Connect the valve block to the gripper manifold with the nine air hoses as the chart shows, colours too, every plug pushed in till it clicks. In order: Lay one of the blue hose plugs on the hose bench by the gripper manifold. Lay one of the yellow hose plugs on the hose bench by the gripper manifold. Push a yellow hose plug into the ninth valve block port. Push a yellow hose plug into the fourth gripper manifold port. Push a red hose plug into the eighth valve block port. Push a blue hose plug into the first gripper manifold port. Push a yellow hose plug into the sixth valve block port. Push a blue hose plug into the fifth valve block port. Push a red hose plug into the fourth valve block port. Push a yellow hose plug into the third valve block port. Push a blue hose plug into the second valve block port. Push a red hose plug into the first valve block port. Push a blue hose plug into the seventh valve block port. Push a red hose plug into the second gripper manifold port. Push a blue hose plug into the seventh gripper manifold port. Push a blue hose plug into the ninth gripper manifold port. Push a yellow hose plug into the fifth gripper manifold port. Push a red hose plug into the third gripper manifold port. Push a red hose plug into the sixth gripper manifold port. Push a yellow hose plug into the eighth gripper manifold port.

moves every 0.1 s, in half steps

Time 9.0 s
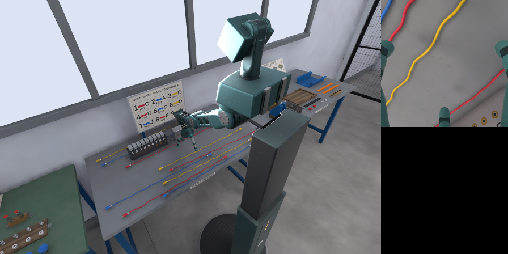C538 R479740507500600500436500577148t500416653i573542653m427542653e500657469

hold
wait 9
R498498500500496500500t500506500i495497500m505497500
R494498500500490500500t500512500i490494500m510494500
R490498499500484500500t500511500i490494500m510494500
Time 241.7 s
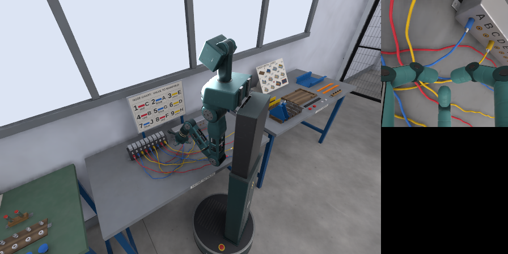C538 R469730502491584554578472556021t500481637i516509636m484509637e528718448

B437496571
B439496568
R500500500 B442496564
B449497556
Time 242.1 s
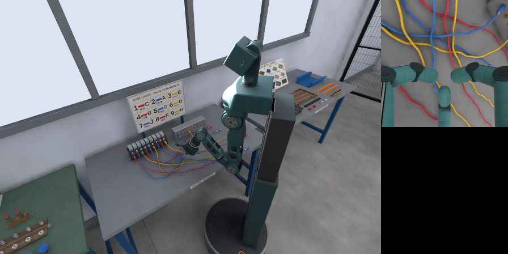C538 R482730473480584551565473571021t500481637i516509636m484509637e551718434

B458498545
B470499532
R494502506 B482499520
hold
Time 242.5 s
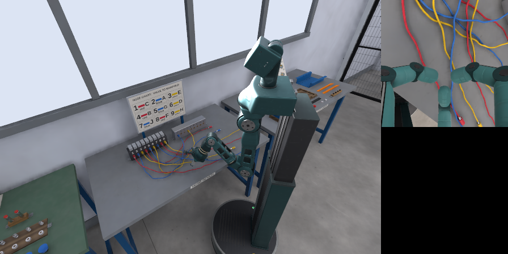C538 R492730460474583549557473578021t500481637i516509636m484509637e564718428

hold
R496502502
hold
hold
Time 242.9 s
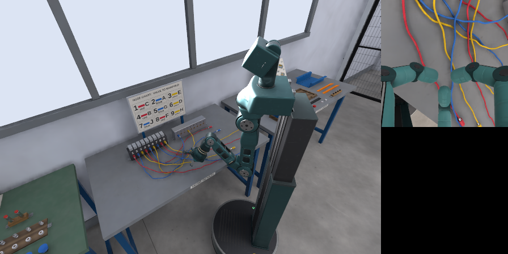C538 R491730461475584548557473578021t500481637i516509636m484509637e564718428

R507500519500506500500 B500500500
R507504541498512500500
R508508563498518498500
R510508579498524498500
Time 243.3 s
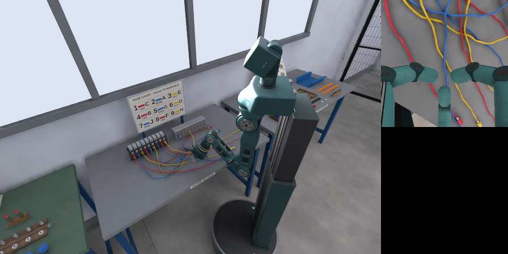C538 R493731469479584549563473573021t500481637i516509636m484509637e562718429

R516510591496528500500
R519510602496530500500
R519510606498532498500
R518510608498534498500
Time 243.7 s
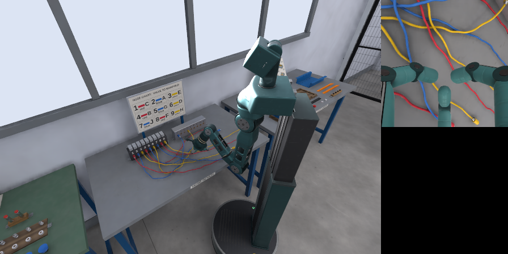C538 R497733490490586550577475558021t500481637i516509636m484509637e554718435

R518510608496534500500
R516510607496532500500
R516510607498532500500
R518510608498532500500
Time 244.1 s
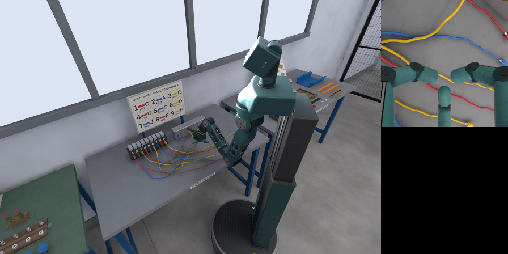C538 R501736514503588548589476538021t500481637i516509636m484509637e548716447

R519510606498532500500
R518510608498532502500
R516510607498532502500
R516510607498532502500
